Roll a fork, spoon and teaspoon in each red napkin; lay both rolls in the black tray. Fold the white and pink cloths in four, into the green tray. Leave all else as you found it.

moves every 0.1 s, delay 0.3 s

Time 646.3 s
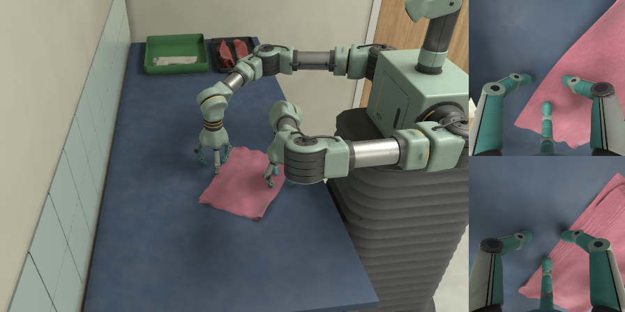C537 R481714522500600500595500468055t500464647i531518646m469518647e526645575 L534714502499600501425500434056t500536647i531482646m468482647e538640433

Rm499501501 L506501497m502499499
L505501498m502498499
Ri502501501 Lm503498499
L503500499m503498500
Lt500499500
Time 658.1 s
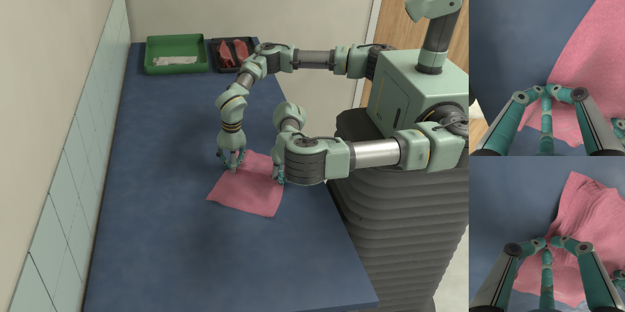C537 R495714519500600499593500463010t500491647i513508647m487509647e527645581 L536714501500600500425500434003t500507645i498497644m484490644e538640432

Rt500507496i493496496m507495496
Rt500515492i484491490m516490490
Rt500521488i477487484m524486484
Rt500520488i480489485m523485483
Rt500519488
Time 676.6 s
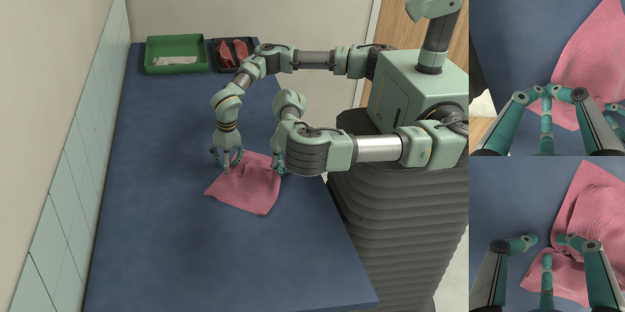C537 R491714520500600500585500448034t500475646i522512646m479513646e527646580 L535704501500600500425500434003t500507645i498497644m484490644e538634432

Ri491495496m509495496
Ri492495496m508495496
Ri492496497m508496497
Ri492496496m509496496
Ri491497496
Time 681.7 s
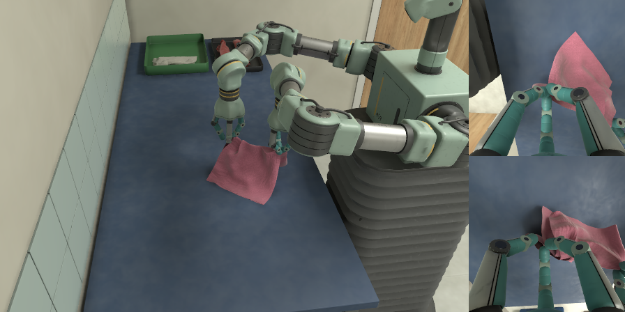C537 R494685518500600500588500452011t500475646i508500642m492500642e527627579 L533685502500600500425500434003t500507645i498497644m484490644e540620433

Lt500496500
Lt500492499i503503500
Lt500490495i492509494m509506496
Lt500483489i483515486m519512490
Li485515487m518511491
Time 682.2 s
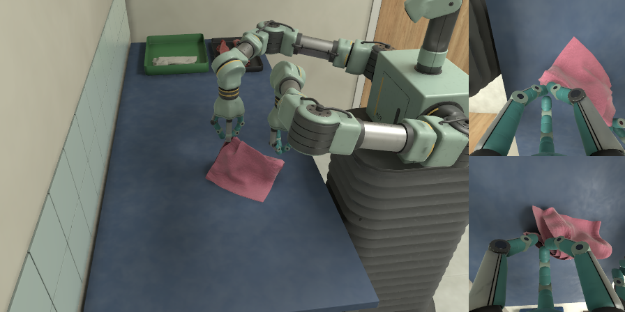C537 R493684518500600500588500452011t500475646i508500642m492500642e527626579 L533684502500600500425500434008t500507648i501495647m480488646e540620433

Lt500493495i495509494m505502498
Lt500498498i501506498m497496502
Lt500498498
Lt500498498
Li500505499
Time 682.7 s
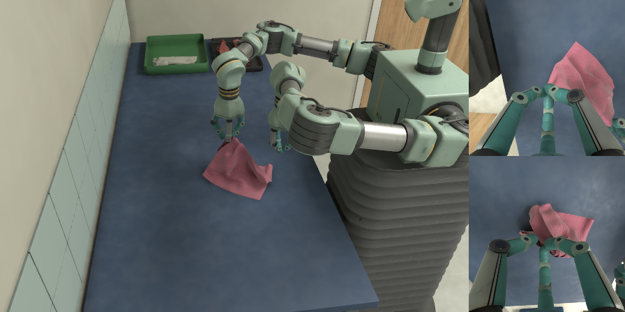C537 R493684518500600500588500452011t500475646i508500642m492500642e527626579 L533684502500600500425500434000t500504646i498493646m488497642e540620433

Lt500501500i505502502m497497502
Lm500499502
Lt500499500m501500502
L501499498501501500500t500513500i515493501m501500501
L501499495503502499500t500521499i522490500m493496500
L500500492505503498500t500524499i524488500m487492500
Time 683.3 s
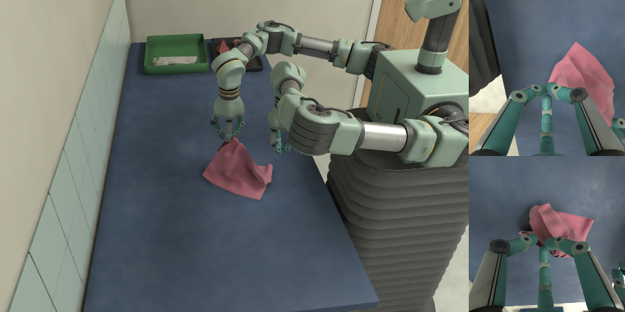C537 R493684518500600500588500452011t500475646i508500642m492500642e527626579 L533684502500600500425500434006t500508647i502495646m483491646e540620433

L500500490507504498500
L500501489508504498500t500507500i509496500m493496500
L500501487509505497500i503499500
L499502486509505497500
L499502485510506497500t500499500
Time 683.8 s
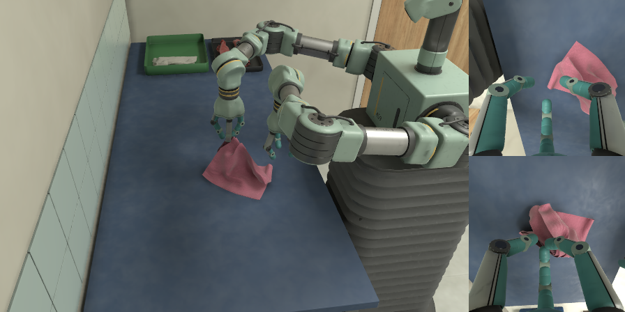C537 R493684518500600500588500452011t500475646i508500642m492500642e527626579 L532685500502600507422506437048t500533646i527483647m473484647e541622428

L499502485511506497500i500501500
L499502483512507496500
L496504485513507496500
L492507489514507496500
L487510494514507497500
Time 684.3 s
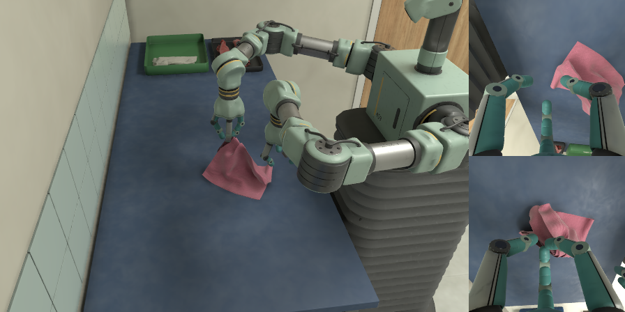C537 R493684518500600500588500452011t500475646i508500642m492500642e527626579 L532686494508597522418519446050t500534647i529483647m472484647e544629414

L484512499514507498500
L482513502514506498500
L482513503514505498500
L483512502512505498500
L485511502511505499500
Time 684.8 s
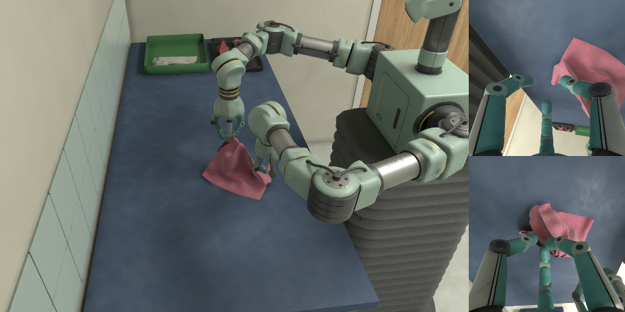C537 R493684518500600500588500452011t500475646i508500642m492500642e527626579 L526690491517590541414534462050t500533647i529483647m472484647e548640404

L487509502510504499500
L489508502509503499500
L490507501508503499500
L491506502507503499500
L494505501506502499500
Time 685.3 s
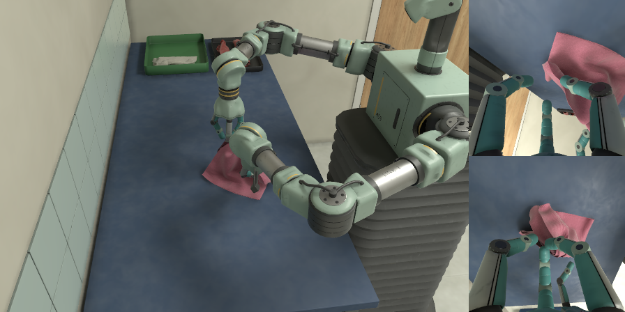C537 R493684518500600500588500452011t500475646i508500642m492500642e527626579 L519695492523580556413542476050t500533647i529483647m472484647e549650404

L497502501
hold
hold
hold
L502502502
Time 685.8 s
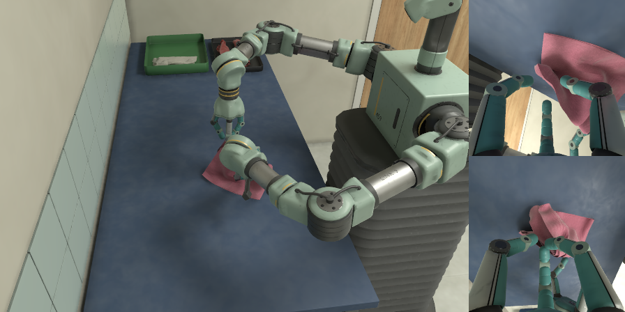C537 R493684518500600500588500452011t500475646i508500642m492500642e527626579 L515698493527574562413546483050t500533647i529483647m472484647e549655406

L502505504
L502509506
L502510507
L503512508
L503513509
L505512510
L506510510
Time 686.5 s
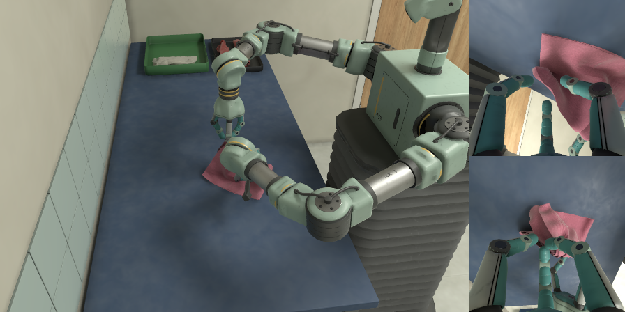C537 R493684518500600500588500452011t500475646i508500642m492500642e527626579 L515701495527574562413546483050t500533647i529483647m472484647e549657407

L506507509
L505505507
hold
L502500502
hold
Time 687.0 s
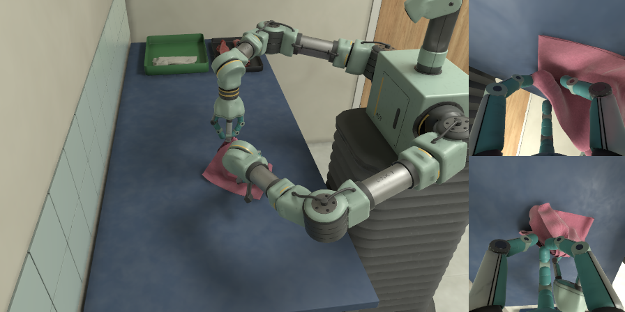C537 R493684518500600500588500452011t500475646i508500642m492500642e527626579 L517707499527574562413546483050t500533647i529483647m472484647e548661410

L501499500
hold
Lt500491500m507504500
Lt500493502m505503501
Lt500490500m510506497
Lt500488498m511506496
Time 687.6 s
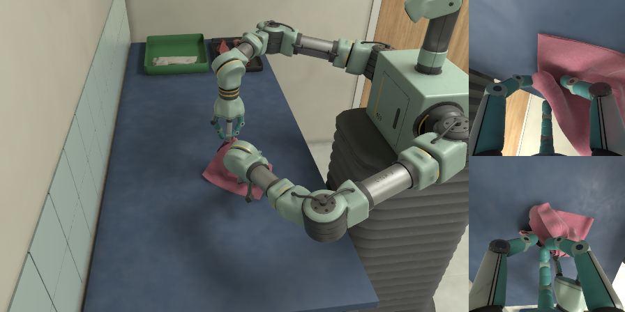C537 R493684518500600500588500452011t500475646i508500642m492500642e527626579 L517708500526574562413546483050t500533647i529483647m472484647e548661410

Lt500486497m511506496
Lt500487497m509505497
Lt500487496m508505497
Lt500487495m508505497
Lt500487495m508505497
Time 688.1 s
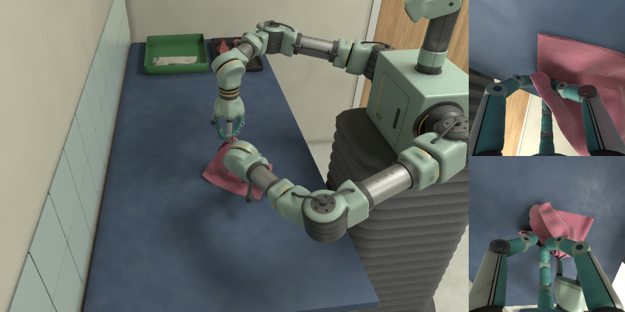C537 R493684518500600500588500452011t500475646i508500642m492500642e527626579 L517708500526574562413546483026t500514645i529483647m486492643e548662410

Lt500488495
Lt500489494m508506496
Lm508507496
hold
hold
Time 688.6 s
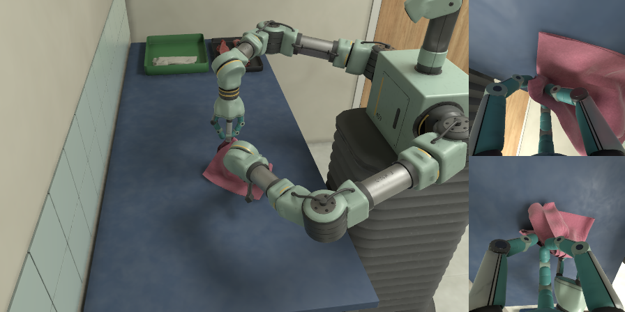C537 R493684518500600500588500452011t500475646i508500642m492500642e527626579 L517708500526574562413546483018t500505644i529483647m491492643e548661410

hold
hold
hold
hold
L503496500498500501500
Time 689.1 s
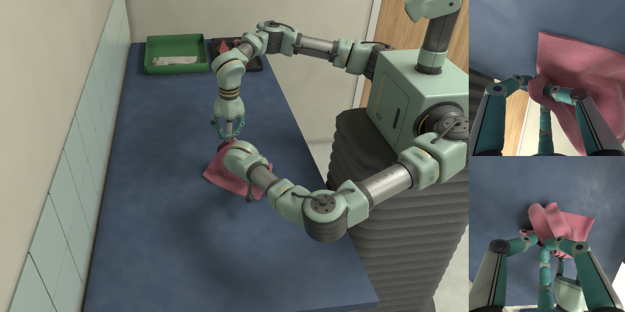C537 R493684518500600500588500452011t500475646i508500642m492500642e527626579 L517708500526574562413546483017t500504644i529483647m491491643e548661410

L504494501496499501500
L505492501495499501500
L505491501495498501500
L505491500494498501500
L506490500494498501500
L506489501494498501500
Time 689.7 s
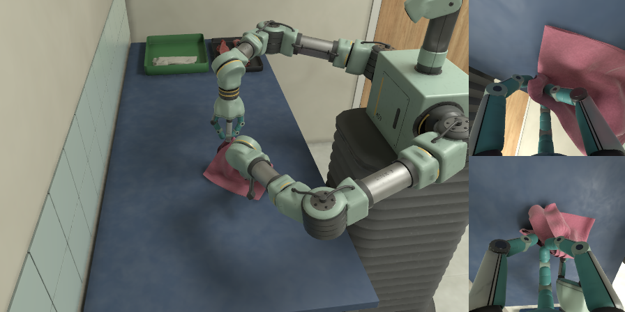C537 R493684518500600500588500452011t500475646i508500642m492500642e527626579 L518706500525577559413544480017t500504644i529483647m491491643e547659411

L507489501493498501500
L507488501492497501500
L507487501492497502500
L507485502491497502500
L507485502491497502500
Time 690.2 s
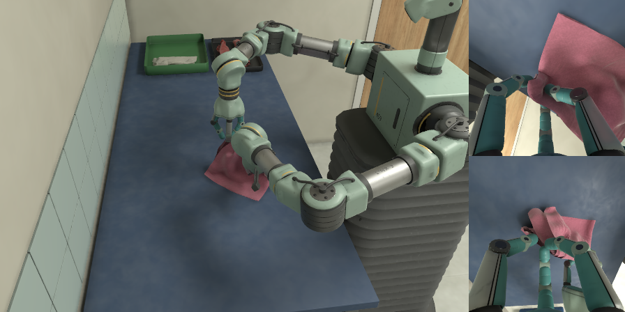C537 R493684518500600500588500452011t500475646i508500642m492500642e527626579 L520702500522583551413540472017t500504644i529483647m491491643e546654411

L508484502491496501500
L508484502491496502500m508508495
L508483503490495502500
L508483504490495503500
R502497500 L508482505490495503500
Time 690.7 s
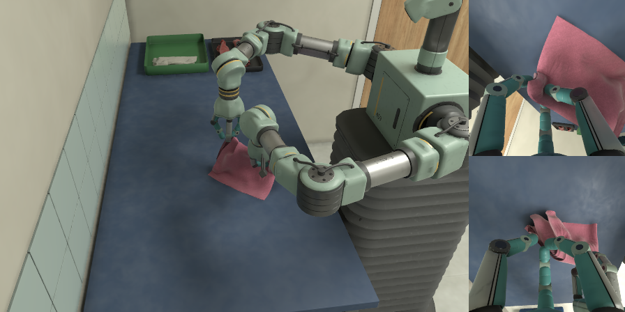C537 R493684518500600500588500452011t500475646i508500642m492500642e527626579 L523696501517590540414533462017t500504644i529483647m491491643e544645414

L508482505490496503500
R501496500 L507482504490496502500
L506482503491496502500
R501496499 L504482502491495502500
R502496499 L503482501492496503500
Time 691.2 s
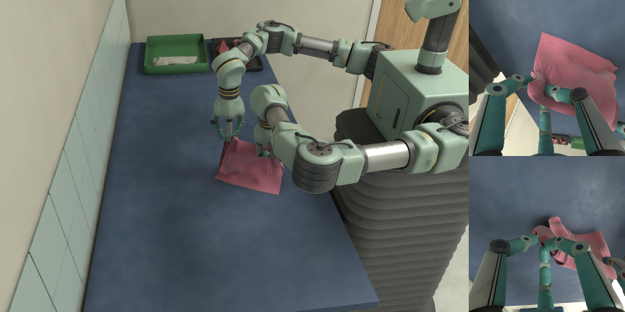C537 R494684518500600500588500452011t500475646i508500642m492500642e527626579 L526689503510596526416522451017t500504644i529483647m491491643e542634420

R502493499 L502482501493497503500
R501491500500501500500 L502483501493498503500
R501488500 L502484500494498502500
R501485500 L502484500494499502500
R501484499500501501500 L501485500495499502500
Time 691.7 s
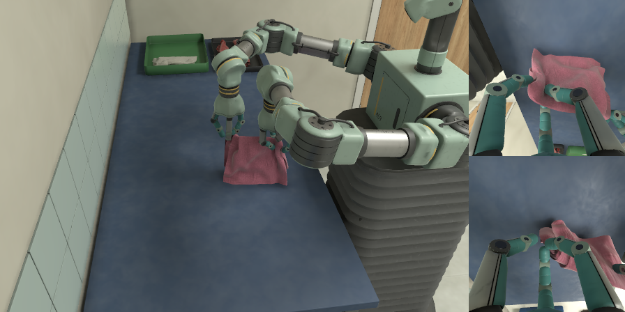C537 R494682518500600500588500452011t500475646i508500642m492500642e528625579 L527681503505599514418512444017t500504644i529483647m491491643e541623426

R502483499 L501486500495499502500
R502484499500501500500 L501487500496499502500
R501484499500501500500 L502487500496499502500
R501485499 L502488500496499502500
R502486500500501500500 L502489499
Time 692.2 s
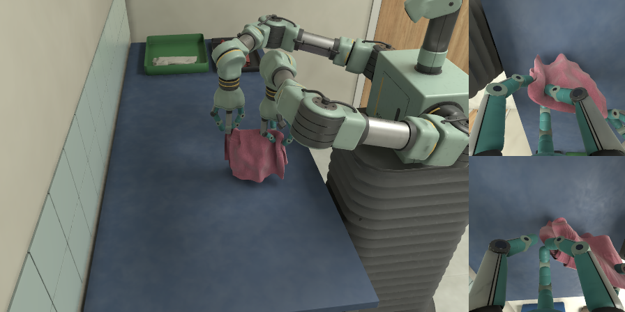C537 R494676518500600500587500450011t500475646i508500642m492500642e528622579 L527675503502600505419505441017t500504644i529483647m491491643e542615432

R502490500 L501492499498500501500
hold
hold
hold
R501499499
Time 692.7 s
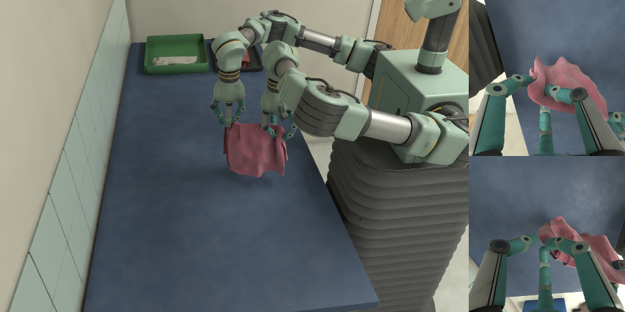C537 R494670518500600500586500449011t500475646i508500642m492500642e529618578 L527670503500600500420500441017t500504644i529483647m491491643e543609435

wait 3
R498497501500499501500 L498496502502499500500
R494495503500498502500 L495494504503498501500
R490493504500498502500 L492493506504497501500
R490492504500497502500 L491494506504497502500
R490492504500497503500 L491493507505497502500
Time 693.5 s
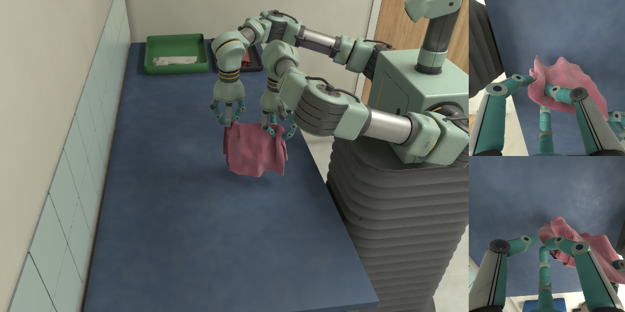C537 R493670518500600500586500449011t500475646i508500642m492500642e529618578 L527670503500600500420500440017t500504644i529483647m491491643e543609435

R489492504500497503500 L490493508506497502500
R487492505500497503500 L489492509506497502500
R486492505500496503500 L488492509506497501500
R485491506501496504500 L487491510506496501500
R484491507501496504500 L485491511507496502500
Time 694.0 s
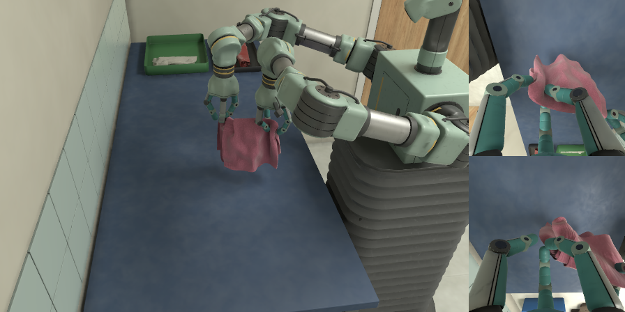C537 R488667520496600500588503453011t500475646i508500642m492500642e529616578 L522667507497600508422503437017t500504644i529483647m491491643e543610435

R483490507501495504500 L484490512508496502500
R482490507500495505500 L483491512508495502500
R481490507500495505500 L482491513508495502500
R479491508501495505500 L481491514509494502500
R478492509501494505500 L480491515509494502500
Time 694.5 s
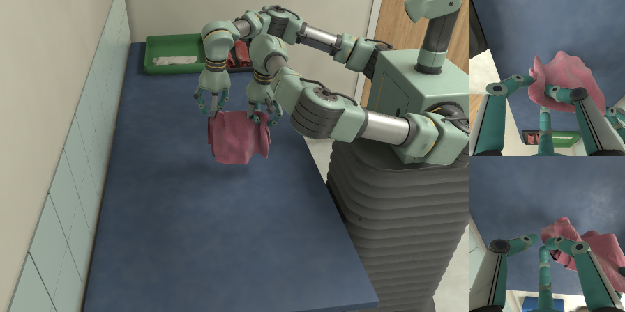C537 R480664523491600500591508459011t500475646i508500642m492500642e530613577 L515664513495598518426508433017t500504644i529483647m491491643e542612436

R478492509501494506500 L479492516509494502500
R477492509501494506500 L478492516510495501500
R477492509502494506500 L478493516510495501500
R477493510502494506500 L477493516510494501500
R477493509502493506500 L478494517509494501500
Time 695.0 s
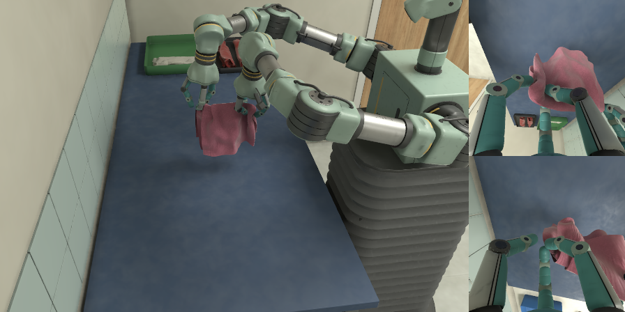C537 R469661527483599500593516468011t500475646i508500642m492500642e530612576 L505660520490595530432516428017t500504644i529483647m491491643e541615439

R477494509501494506500 L478495516509494501500
R478495509501494505500 L479494516509495501500
R479495509502494505500 L479495515509495501500
R480495508502494505500 L480495515508495500500
R481495507502495505500 L481496514508495500500
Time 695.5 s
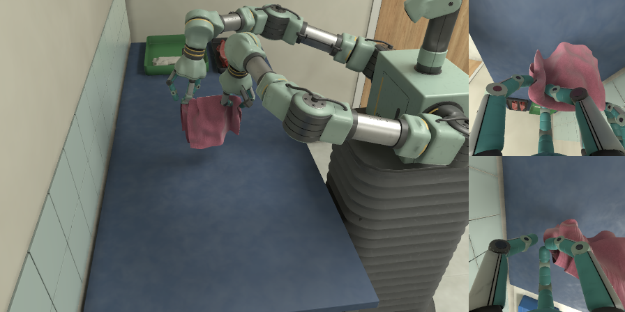C537 R457658532475597500594525478011t500475646i508500642m492500642e529612573 L494658529486589543439526426017t500504644i529483647m491491643e539619445

R483496507502495505500 L482496513507496500500
R484496507502496505500 L483497512507496500500
R485497506502496505500 L485496511506496500500
R486497505501496504500 L486497510506496500500
R488497505501496504500 L487497509505497501500
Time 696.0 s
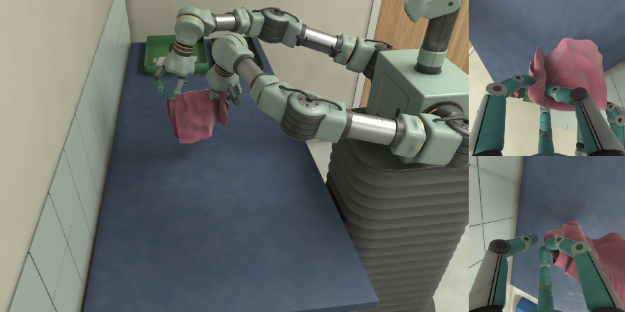C537 R447656536468595500594532487011t500475646i508500642m492500642e528613569 L483656536483583552444536425017t500504644i529483647m491491643e538623453

R489497505501497503500 L488498509505497500500
R490498504502497503500 L489498509505497500500
R491499504502497503500 L490498508504497500500
R492499504501497503500 L491498506504498500500
L495498504
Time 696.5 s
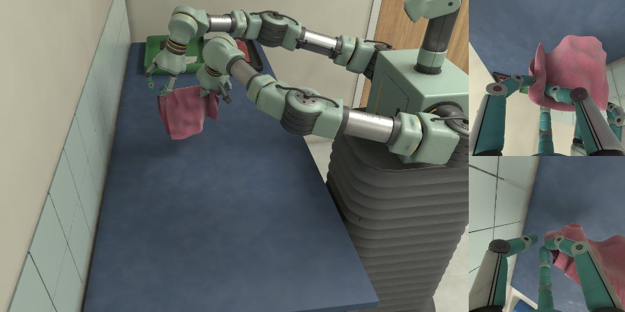C537 R439655539462593499592538493011t500475646i508500642m492500642e527614564 L476655541480579559448543426017t500504644i529483647m491491643e539625460

R501498501
R503498499501500501500
R504498499
hold
hold
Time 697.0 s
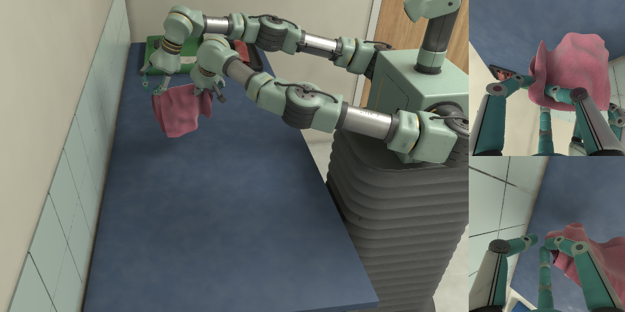C537 R435655541460591499591540497011t500475646i508500642m492500642e526616559 L471655545479576562451547426017t500504644i529483647m491491643e540625468

R504499500
hold
L504499498
L506499497
hold
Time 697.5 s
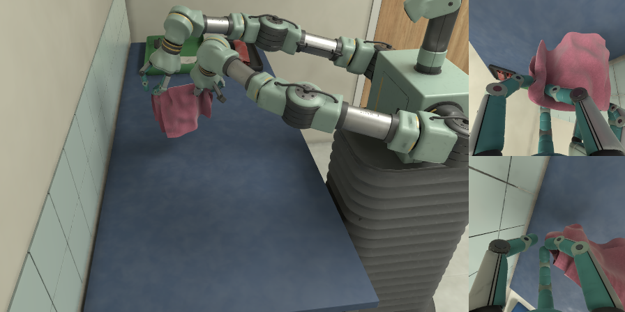C537 R435655541459591500591541497011t500475646i508500642m492500642e526615559 L471655545479576562451547426017t500504644i529483647m491491643e540625467

hold
hold
hold
hold
hold
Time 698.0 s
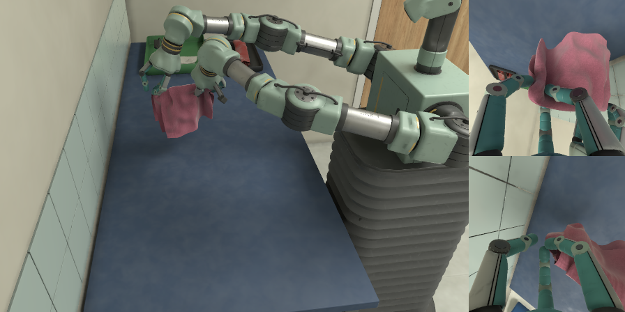C537 R435655541459591500591541497011t500475646i508500642m492500642e526615559 L472655544479576562451547426017t500504644i529483647m491491643e540626466

hold
hold
hold
hold
hold
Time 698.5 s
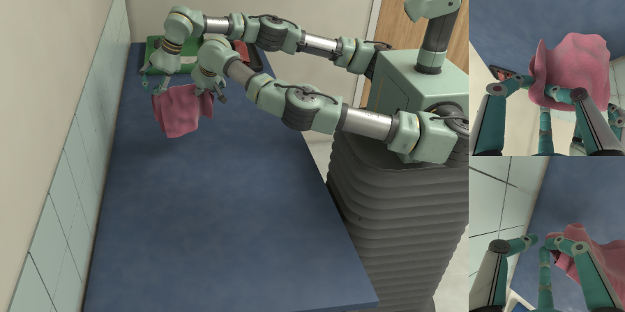C537 R435655541459591500591541497011t500475646i508500642m492500642e526615559 L472655544479576562451547426017t500504644i529483647m491491643e540626466

B500498500
B500495500
B500491500
B500486500
B500481500
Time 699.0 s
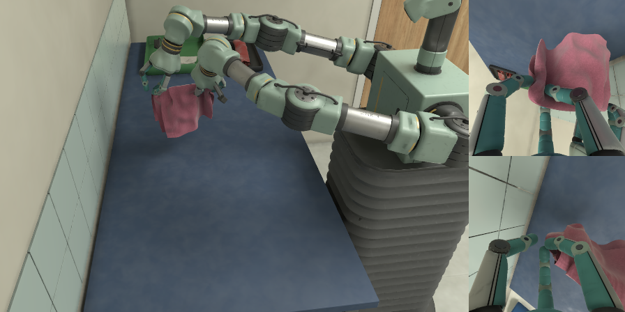C537 R435655541459591500591541497011t500475646i508500642m492500642e526615560 L472655545479576562451547426017t500504644i529483647m491491643e540626466

B500477500
B500473500
B501469500
B501465500
B500462500
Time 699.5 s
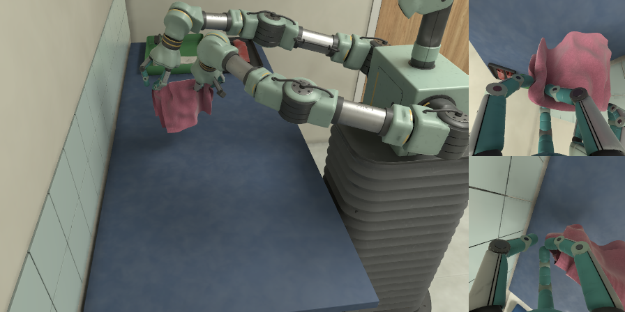C537 R434655551459591500591541497011t500475646i508500642m492500642e525615568 L471655554479576562451547426017t500504644i529483647m491491643e539626474

B500458500
B500455500
B500452500
B500449500
B501445501
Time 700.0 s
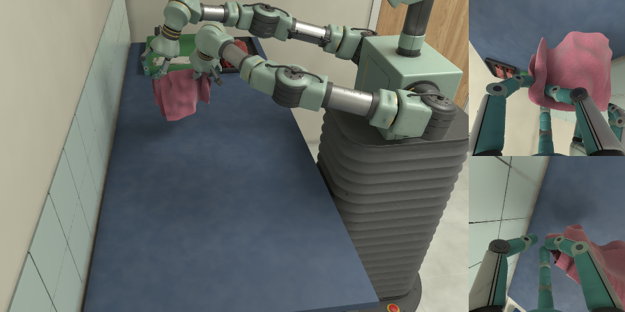C537 R431655571459591500591541497011t500475646i508500642m492500642e523615587 L468655574479576562451547426017t500504644i529483647m491491643e536626494

B501443501
B501441500
B500439500
B500437500
B500435500
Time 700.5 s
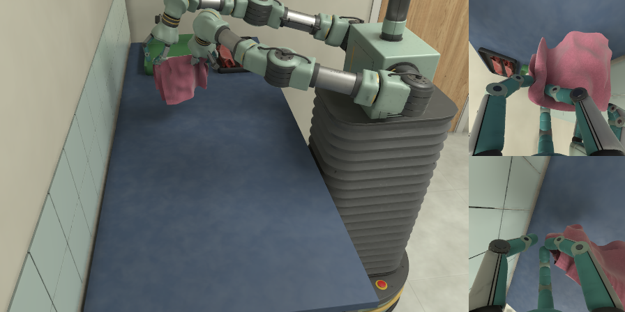C537 R427655599459591500591541497011t500475646i508500642m492500642e519615615 L464655603479576562451547426017t500504644i529483647m491491643e532626521

B501434500
B501433500
B500432500
B500432500
B501432500
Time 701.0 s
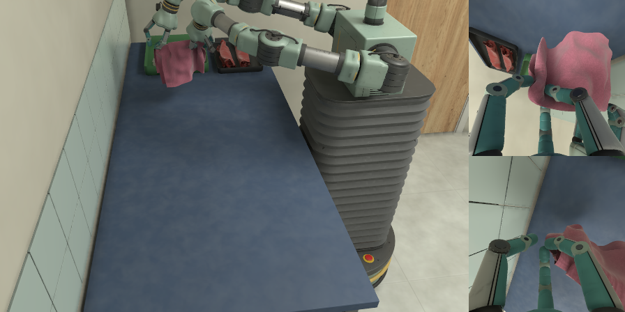C537 R422655634459591500591541497011t500475646i508500642m492500642e514615649 L459655638479576562451546426017t500504644i529483647m491491643e528626556

B501432500
B500432501
B500433501
B501434500
B501435500
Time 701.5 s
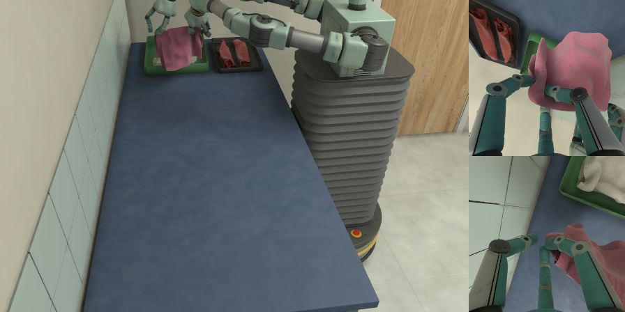C537 R417655671459591500591541497011t500475646i508500642m492500642e509615686 L454655674479576562451546426017t500504644i529483647m491491643e523626592

B500437500
B500439500
B500441500
B501443500
B501445500
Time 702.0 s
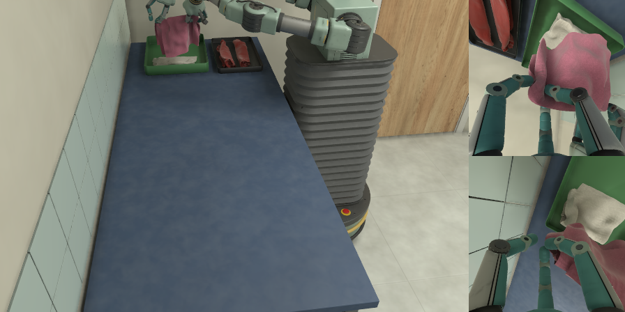C537 R412655706459591500591541497011t500475646i508500642m492500642e504615721 L449655709479576562451546426017t500504644i529483647m491491643e518626627

B500448500
B500451500
B500454500
B500458500
B500462501
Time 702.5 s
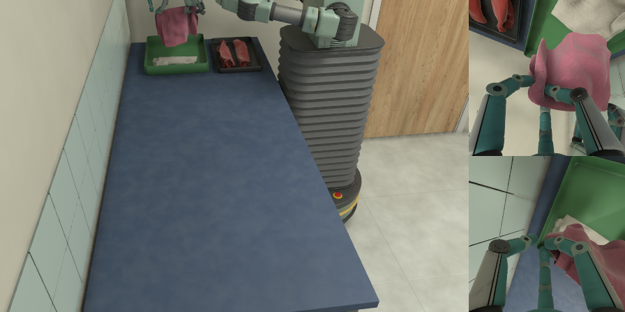C537 R408655735459591500591541497011t500475646i508500642m492500642e500615751 L445656739479576562451546426017t500504644i529483647m491491643e514626657

B501465500
B501469500
B500473500
B500477500
B500481500
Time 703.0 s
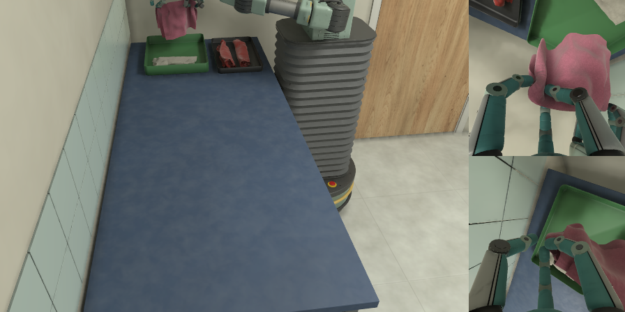C537 R405655756459591500591541497011t500475646i508500642m492500642e497615773 L442655760479576562451546426017t500504644i529483647m491491643e511626679

B500486500
B500490500
B500494500
hold
hold
